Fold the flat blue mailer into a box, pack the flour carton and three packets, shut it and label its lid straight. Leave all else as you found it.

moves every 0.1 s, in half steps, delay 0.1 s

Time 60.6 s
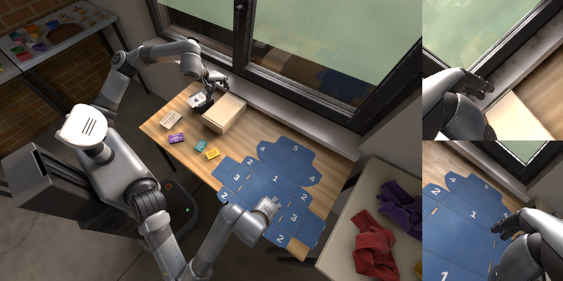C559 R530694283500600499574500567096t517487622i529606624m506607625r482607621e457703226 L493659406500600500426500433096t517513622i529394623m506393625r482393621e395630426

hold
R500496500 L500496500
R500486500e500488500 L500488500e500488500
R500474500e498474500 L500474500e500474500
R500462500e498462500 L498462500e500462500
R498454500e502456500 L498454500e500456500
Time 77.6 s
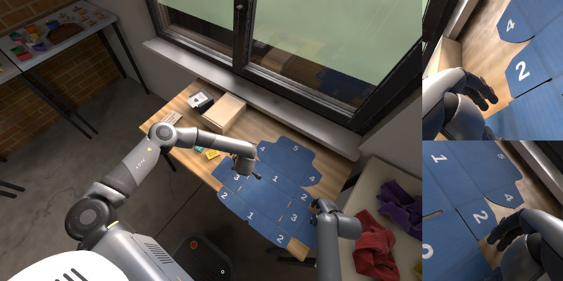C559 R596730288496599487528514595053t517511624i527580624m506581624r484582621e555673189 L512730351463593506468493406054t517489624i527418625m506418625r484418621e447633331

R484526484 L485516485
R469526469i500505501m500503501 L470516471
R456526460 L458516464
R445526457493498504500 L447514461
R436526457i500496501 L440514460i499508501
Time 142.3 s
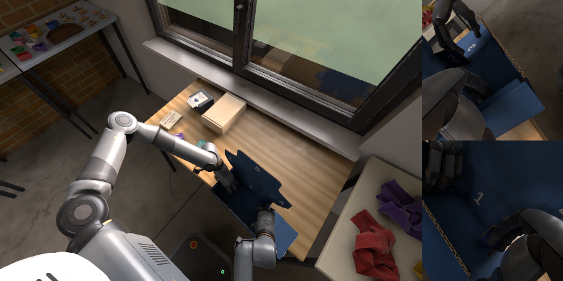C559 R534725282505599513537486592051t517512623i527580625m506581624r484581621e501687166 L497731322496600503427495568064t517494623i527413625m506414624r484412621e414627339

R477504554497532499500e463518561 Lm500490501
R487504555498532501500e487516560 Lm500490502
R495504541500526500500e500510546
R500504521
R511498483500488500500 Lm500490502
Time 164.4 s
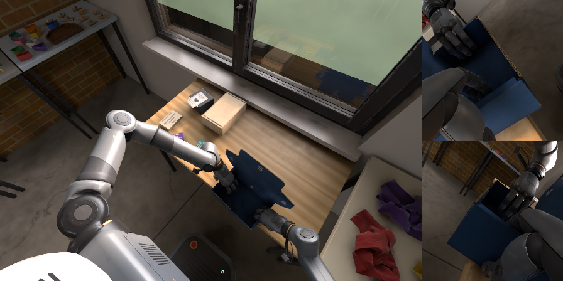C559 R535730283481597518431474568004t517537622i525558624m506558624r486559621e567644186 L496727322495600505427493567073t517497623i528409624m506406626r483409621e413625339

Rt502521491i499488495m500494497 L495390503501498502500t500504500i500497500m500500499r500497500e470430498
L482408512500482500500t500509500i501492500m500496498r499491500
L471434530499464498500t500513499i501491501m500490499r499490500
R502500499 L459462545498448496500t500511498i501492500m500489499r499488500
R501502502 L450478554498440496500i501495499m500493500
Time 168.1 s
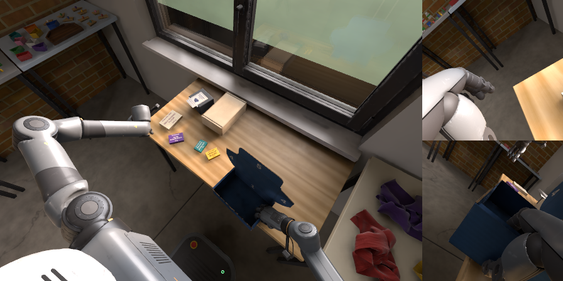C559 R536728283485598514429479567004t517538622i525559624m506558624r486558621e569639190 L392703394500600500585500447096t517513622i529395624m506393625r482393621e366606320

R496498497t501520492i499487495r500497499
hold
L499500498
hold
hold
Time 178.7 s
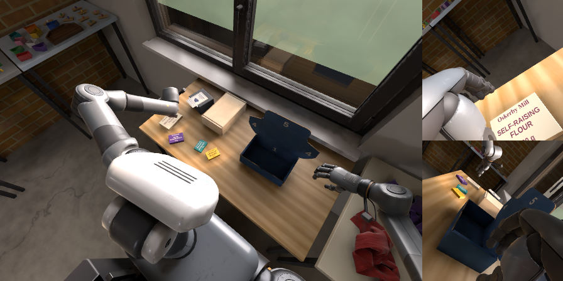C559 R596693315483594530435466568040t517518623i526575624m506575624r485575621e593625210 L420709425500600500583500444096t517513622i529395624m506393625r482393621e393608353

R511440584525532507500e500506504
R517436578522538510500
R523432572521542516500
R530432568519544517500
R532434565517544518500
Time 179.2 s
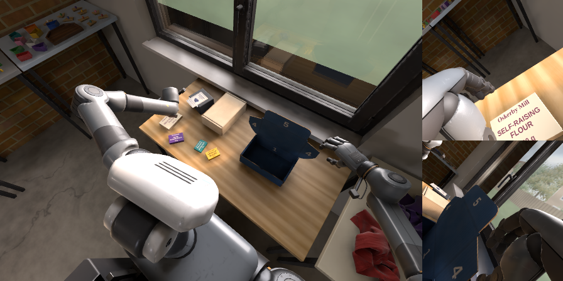C559 R601675337488584553465446577040t517518623i526575624m506575624r485575621e594627212 L420709425500600500583500444096t517513622i529395624m506393625r482393621e393609352

R535442554513546523500
R537454541509546527500
R540464530506546531500
R539474524503546533500
R534488515497542536500
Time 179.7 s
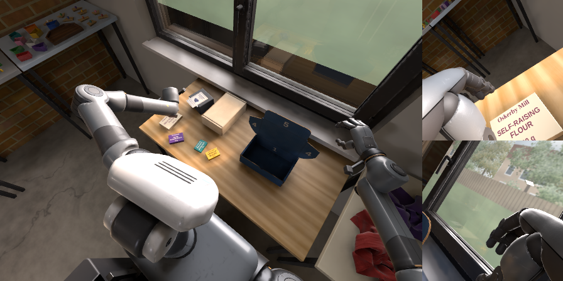C559 R611662349493576564513437576040t517518623i526575624m506575624r485575621e593632213 L420709425500600500583500444096t517513622i529395624m506393625r482393621e393609353

R526500506492538539500
R519512496487536542500
R512522489484532541500
R501530481481528543500
R489538476480524546500
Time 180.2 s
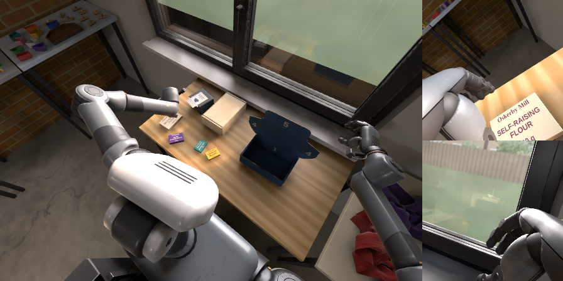C559 R616664348484579560558458570040t517518623i526575624m506575624r485575621e594630214 L420709425500600500583500444096t517513622i529395624m506393625r482393621e393609353

R476544470478516547500
R464548465477510548500
R457546460475506549500
R452544460476504546500
R467526475484502528500
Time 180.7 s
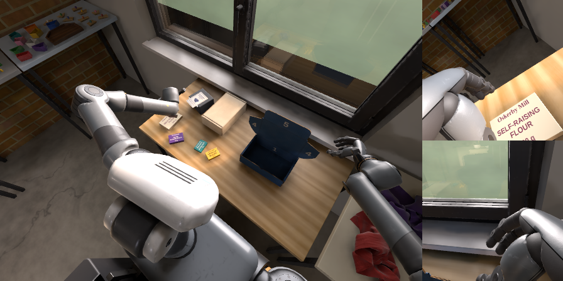C559 R606677339455577546575504566040t517518623i526575624m506575624r485575621e594617213 L420709425500600500583500444096t517513622i529395624m506393625r482393621e393609353

R488510491
hold
hold
hold
hold
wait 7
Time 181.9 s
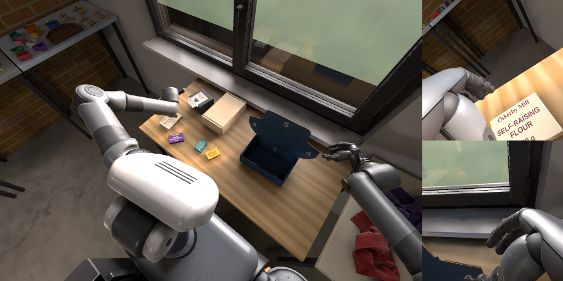C559 R603679336449575542574513566040t517518623i526575624m506575624r485575621e594615213 L420709425500600500583500444096t517513622i529395624m506393625r482393621e393609353

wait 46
L495540512500504500500
L493580525500506500500
L496594521
L498582513500502500500e532544523
L499560503
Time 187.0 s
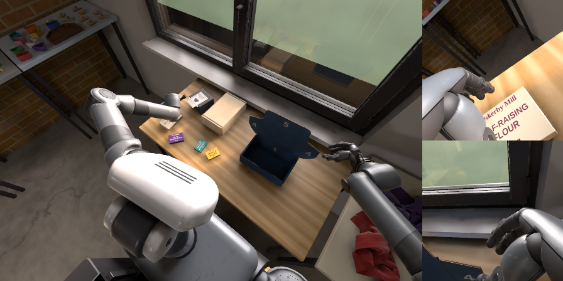C559 R603679336449575542574513566040t517518623i526575624m506575624r485575621e594615213 L419724429500600499581500442096t517513622i529395624m506393625r482393621e397617357

L499536498502502499500
L498518497
L500506500
hold
Lt500490502i500503501m500503500r500503500
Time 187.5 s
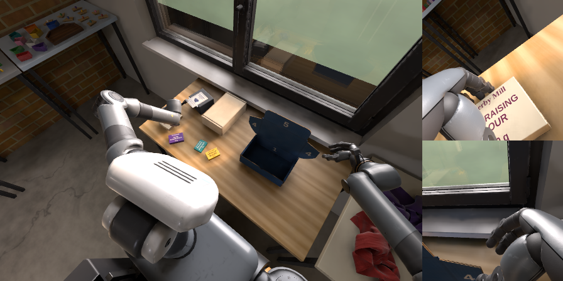C559 R603679336449575542574513566040t517518623i526575624m506575624r485575621e594614214 L419731429500600500581500441096t517513622i529395624m506393625r482393621e401622359

Lt500488502i499505501m500505500r500505500
Lm500505500
Lt500494500m500505500r500505500
Lt500499500i500497499m500505500r500505500
Lm500505500r500505500
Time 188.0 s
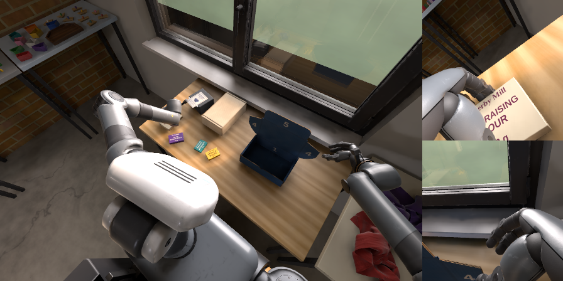C559 R603679336449575542574513566040t517518623i526575624m506575624r485575621e594614214 L419731429500600500581500441087t517503623i528401626m506399624r483399621e401622359

Lm500505500r500505500
Lm500505500r500505500
Lm500505500r500505500
Lm500501500r500499500
Lt500492501i500499500r500501500
Lt500488501i500502500m500501500
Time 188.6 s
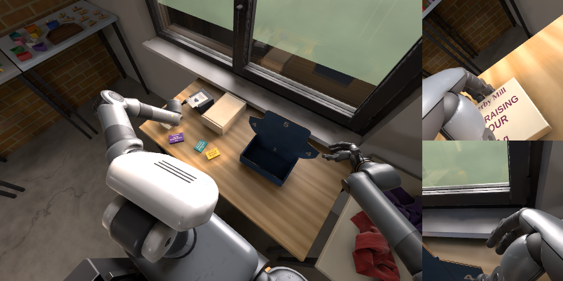C559 R603679336449575542574513566040t517518623i526575624m506575624r485575621e594614214 L419731429500600500581500441086t517505623i528400625m506405624r483405621e401622359

Lt500486502i500504501m500503500
Lm500505500
Li500503501m500507500r500503500
hold
Lr500504501
L500492500m500506500
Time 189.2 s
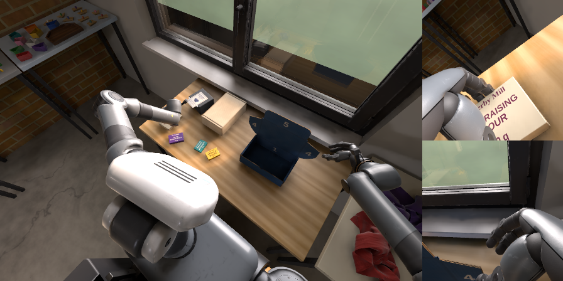C559 R603679336449575542574513566040t517518623i526575624m506575624r485575621e594614214 L419731429500600500581500441081t517501624i528401626m506405624r483405621e400622359

L500454500
L500410500
L503386498t499488500r500502500
L516390491500502500500
L545422474500514500500
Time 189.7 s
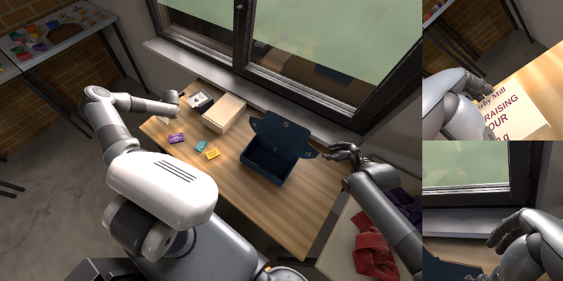C559 R603679336449575542574513566040t517518623i526575624m506575624r485575621e594614214 L419713429500600501581500441081t517501624i528402626m506405624r483405621e395613355

L576460456498528501500
L593484449498534501500
L598494446500534500500
L597500445499532498500e513502511
L596502443499532498500
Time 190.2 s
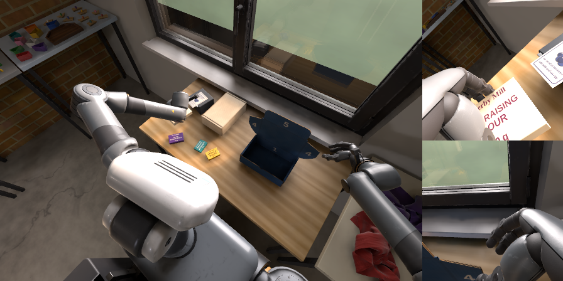C559 R603679336449575542574513566040t517518623i526575624m506575624r485575621e594614214 L441704416500600500562500422081t516501623i528402626m506405624r483404621e393608352

L597498445500534500500
L596500443500534500500
L596498446499532498500
L597500445499532498500
L597500445500532500500e535520526
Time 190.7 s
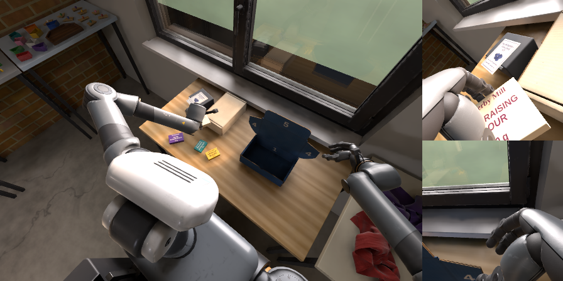C559 R603679336449575542574513566040t517518623i526575624m506575624r485575621e594614214 L467705401500600500536500407081t516501623i528402626m506405624r483404621e398611357

L597500445500534500500e543520526
L596498446499534498500e543522524
L596498443497534499500e548526523
L596498443500532500500e557526523
L595500444500532500500e560526521
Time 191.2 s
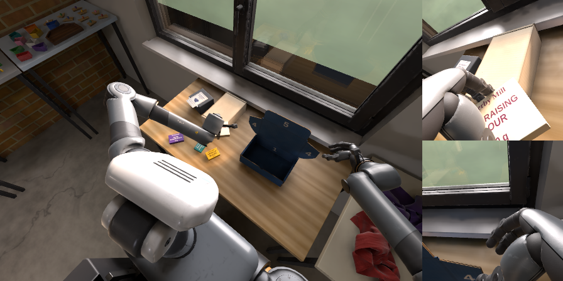C559 R603679336449575542574513566040t517518623i526575624m506575624r485575621e594614214 L493705386500600500505500400081t516501623i528402626m506405624r483404621e410618364

L597498445499534498500e565524518
L597498445499534498500e566520515
L596500446499532498500
L595500444499532498500
L596498446500534500500e574518504
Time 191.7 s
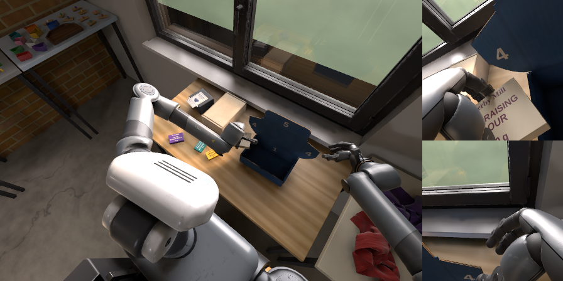C559 R603679336449575542574513566040t517518623i526575624m506575624r485575621e594614214 L520705371500600499475499403081t516501623i528402626m506405624r483404621e428625368

L597496445500534500500e576512500
L596498443499532498500e578514495
L595502444501532497500e577512490
L587516451501530497500
L573534458499526498500
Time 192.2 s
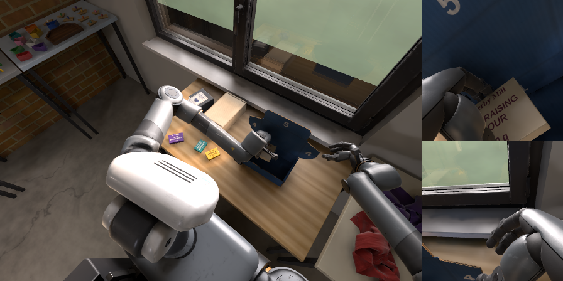C559 R603679336449575542574513566040t517518623i526575624m506575624r485575621e594614214 L546705356500600500446500416081t516501623i528402626m506405624r483404621e449629368

L542558474500516500500
L515576489e522544483
L500584500e512542484
L497578502499500498500e507540484
L498558501e505532488
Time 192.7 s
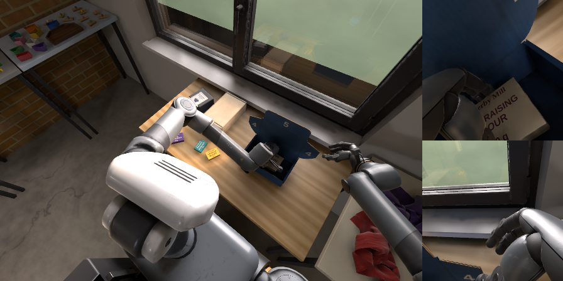C559 R603679336449575542574513566040t517518623i526575624m506575624r485575621e594614214 L554723352500600500438499421081t516501623i528402626m506405624r483404621e460639363

L497538499t500492501i500502500m500504500e504522491
L500518500t500497500i500501500m500501500r500501500e504510495
Lt500501500i500499500m500499500r500499500
Lt500501500i500498500m500499500r500498500
Lt500502500i500498499m500498500r500498500
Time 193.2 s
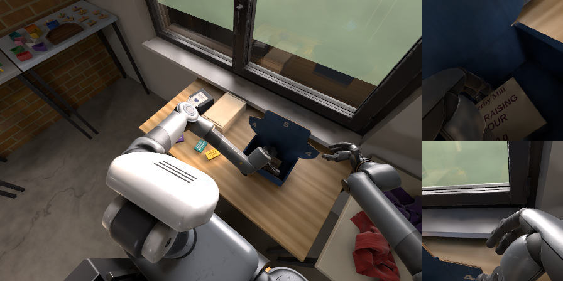C559 R603679336449575542574513566040t517518623i526575624m506575624r485575621e594614214 L554730352500600499438500422084t516503623i528401626m506403624r483403621e461644361

Lt500502500i500498499m500498500r500497500
Lt500506500i500497499m500494500r500495500
Lt501506500i501493498m500495500
Li501491497
Lt501500500i501494498
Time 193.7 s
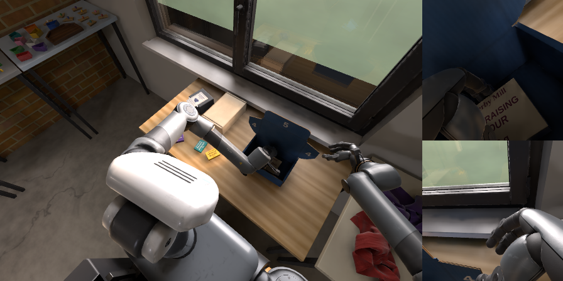C559 R603679336449575542574513566040t517518623i526575624m506575624r485575621e594614214 L554730352500600499438500421095t517510623i529398625m506398625r482398621e461644361

Lm500499500
Li500499500
Li500501501m500499500
Li500503501
Li500503501
L500492500
L500454500
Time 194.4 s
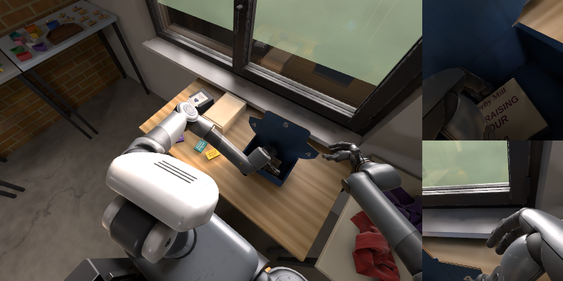C559 R603679336449575542574513566040t517518623i526575624m506575624r485575621e594614214 L554730352500600499438500422095t517509623i529398625m506397625r482398621e461644361

L498412501t500494501i500501500m500502500r500502500
L490392503t500492501i500503500m500508500r500505500e475440526
L475398505500498500500i500503500m500505500e468436525
L444430516500490500500t499496500i500500499m500505500r500505500e448450522
L414464526500480500500t499497500i500497498m500504500r500505500
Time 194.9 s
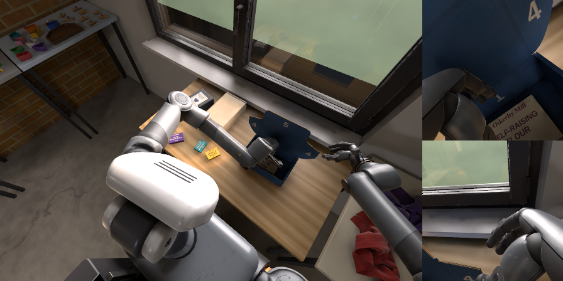C559 R603679336449575542574513566040t517518623i526575624m506575624r485575621e594614214 L552710352501600500439500421081t517502624i528405627m506403625r483402621e456632366

L396488532499476503500i500496498
L392498532499478503500t500499500i501492498m500500499
L392502532500478500500t500495501i501495499m500501500e410484500
L393502531500478500500t500500499i500497498e410474496
L393502531499478503500t500501500
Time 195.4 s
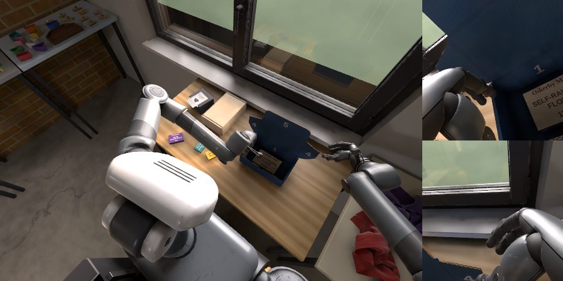C559 R603679336449575542574513566040t517518623i526575624m506575624r485575621e594614214 L525705360501600500455500411078t517499624i528402626m506406624r483407621e433627369

L393502534499478503500
L394502533500478500500t500501500i500502499
L393502531500480500500i500504500
L393502531500480500500i500501500m500501500e424458463
L393502531499478503500t500495501i500502501m500502500
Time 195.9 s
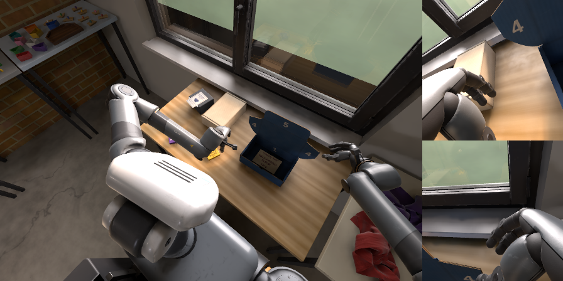C559 R603679336449575542574513566040t517518623i526575624m506575624r485575621e594614214 L496705369501600500474500404077t516499624i528405625m506407625r483407621e408619363

L394502533499478503500t500501500i500502500m500499500
L394502533500478500500t500501500m500499500
L393502531500478500500
L393502531500478500500
L394500533501478502500
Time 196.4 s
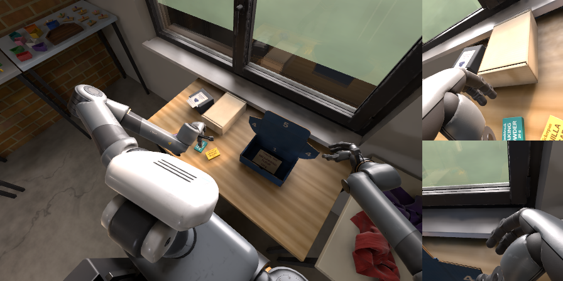C559 R603679336449575542574513566040t517518623i526575624m506575624r485575621e594614214 L467706377501600500494500400075t516499624i528408625m506407625r483407621e390607350

L394500533501478502500
L394502533500478500500
L395504530500480500500
L401510529500480500500e484478463
L414516526500482500500
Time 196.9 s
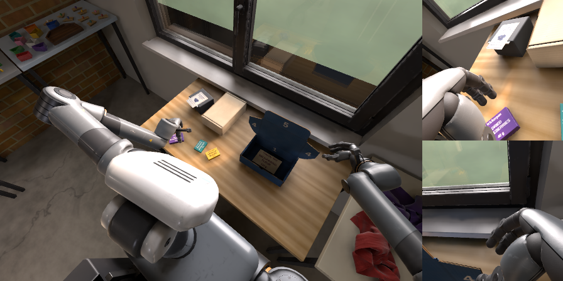C559 R603679336449575542574513566040t517518623i526575624m506575624r485575621e594614214 L439706386501600500514500401075t516499624i528408625m506407625r483407621e382595337

L448514518
L482506505
hold
hold
hold
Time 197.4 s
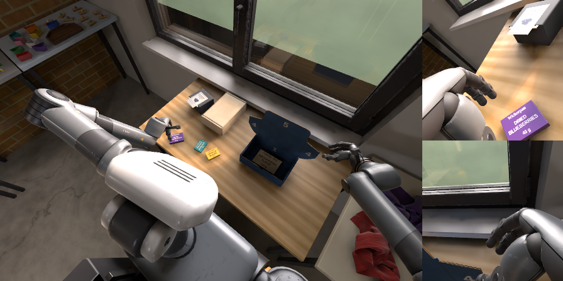C559 R603679336449575542574513566040t517518623i526575624m506575624r485575621e594614214 L427709390501600500522500402075t516499624i528408625m506407625r483407621e380594333

hold
L509540516
L518580531
L518592527
L509582516
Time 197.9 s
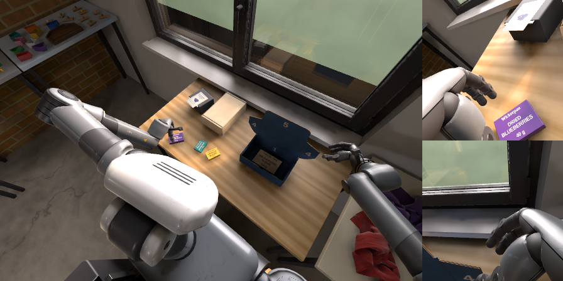C559 R603679336449575542574513566040t517518623i526575624m506575624r485575621e594614214 L429717393501600500521500402075t516499624i528408625m506407625r483407621e383600341

L503562505
L502540499
L501518497
hold
hold
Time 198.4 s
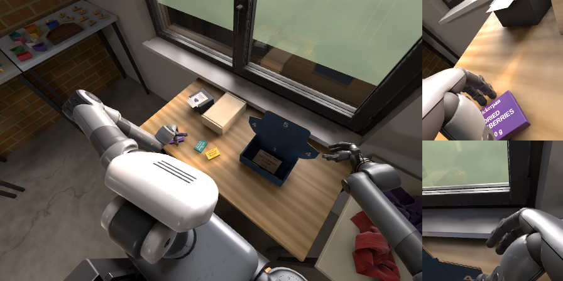C559 R603679336449575542574513566040t517518623i526575624m506575624r485575621e594614214 L430732395501600500521500402075t516499624i528408625m506407625r483407621e388611349

Lt500499500i500502500m500503500r500503500
Lt500497500i500504500m500505500r500505500
L500500500i500504500m500505500
Lt500497500i500504500m500505500r500505500
Lt500497500i500504500m500505500r500505500
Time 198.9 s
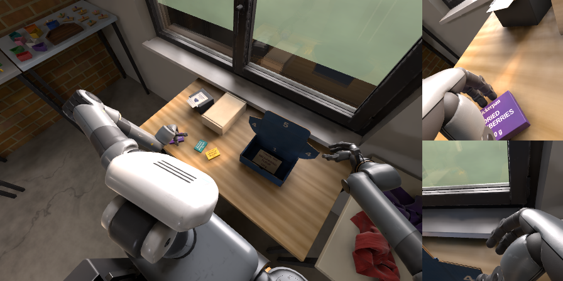C559 R603679336449575542574513566040t517518623i526575624m506575624r485575621e594614214 L430732395501600500521500402068t517497624i527411625m506412625r484411621e388611349

Li500505500m500505500r500505500
Lt500497500i500505500m500505500r500505500
Lt500497500i500505500m500505500r500505500
Li500505500m500505500r500505500
Lt500497500i500505500m500505500r500505500
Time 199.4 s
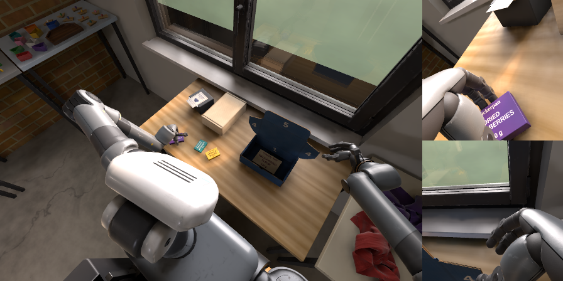C559 R603679336449575542574513566040t517518623i526575624m506575624r485575621e594614214 L430732395501600500521500402057t517493624i527419625m506419625r484419621e388611349

Lt500497500i500505500m500505500r500505500
Lt500502500i500505500m500501500r500505500
Lt500499500i500501500m500501500r500505500
Lt500493500i500502500r500501500
Lt501487499i500503499m500503499
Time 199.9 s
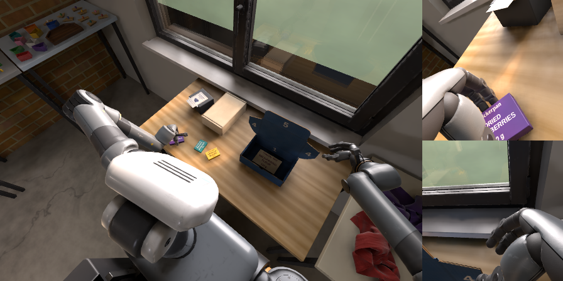C559 R603679336449575542574513566040t517518623i526575624m506575624r485575621e594614214 L430732395501600500521500402054t517494624i526423625m506423625r485425621e388611349

Li500504499r500501500
Lt500488499i500507499m500505499
hold
Lr500502499
hold
hold
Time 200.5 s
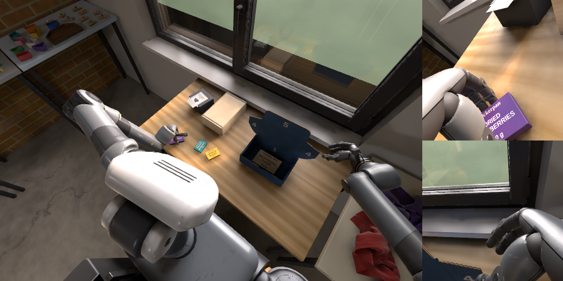C559 R603679336449575542574513566040t517518623i526575624m506575624r485575621e594614214 L430732395501600500521500402051t517491624i526423625m506424625r485424621e388611349

L500454500
L500410500
L502390499
L510396494500502500500
L542422485500508500500
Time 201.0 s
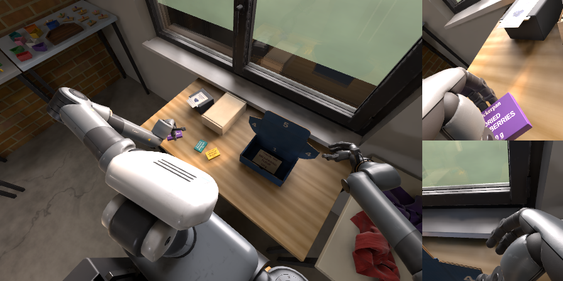C559 R603679336449575542574513566040t517518623i526575624m506575624r485575621e594614214 L430716395501600500522500402051t517491624i526424625m506424625r485424621e384601341

L573454475498514501500
L592478468498518501500
L598494463500520500500
L600500462500520500500
L600500462500520500500
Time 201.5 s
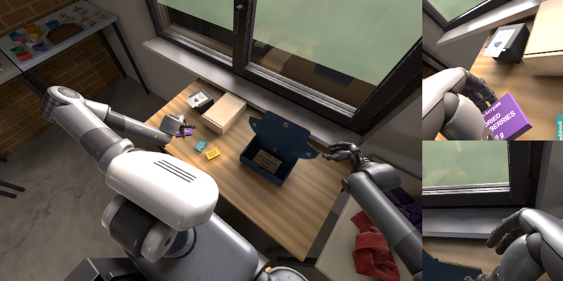C559 R603679336449575542574513566040t517518623i526575624m506575624r485575621e594614214 L449705388500600500509500400051t517491623i526424625m506424625r485424621e384599341

L600500461500520500500
L600500461500520500500e548540551
L600500461499518498500e556538551
L600500461499518498500
L600500461500520500500
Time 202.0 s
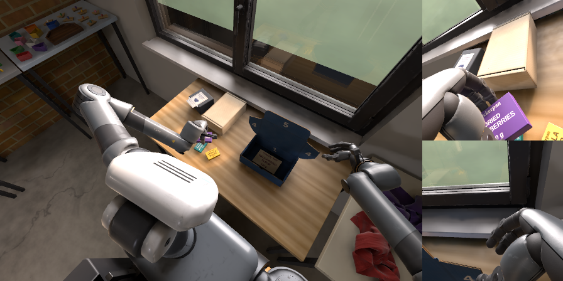C559 R603679336449575542574513566040t517518623i526575624m506575624r485575621e594614214 L476705377500600500491500400051t517491623i526424625m506424625r485424621e395610355

L600498461500520500500
L600498461499520498500e580534540
L598500462502520499500
R500500500 L598500462502520499500
L600500461499518498500
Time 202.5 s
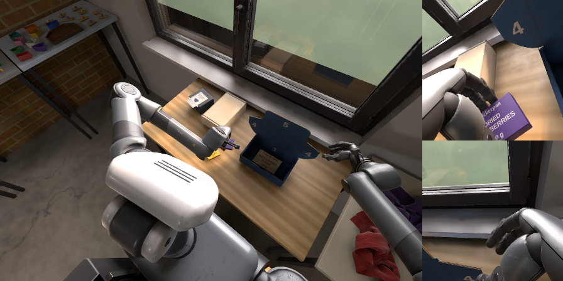C559 R603679336449575542574513566040t517518623i526575624m506575624r485575621e594614214 L503705367500600500473500404051t517491623i526424625m506424625r485424621e416621366

L600500461499518498500e590526513
L601498463500520500500e592520508
L598498462500520500500e591514501
L598498462499520498500
L600498461501520497500
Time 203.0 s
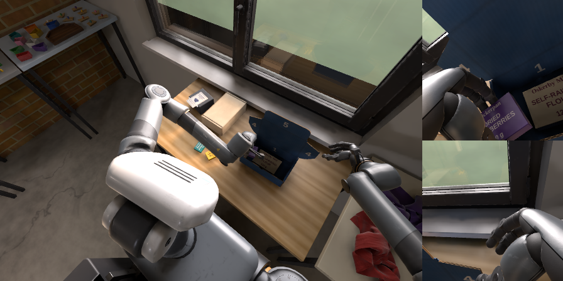C559 R603679336449575542574513566040t517518623i526575624m506575624r485575621e594614214 L531705357500600499456499410051t517491623i526424625m506424625r485424621e440627369

L600500461501520497500
L598506462500520500500e587512478
L590516465500518500500e580508475
L564538475501512497500
L534562487501506497500
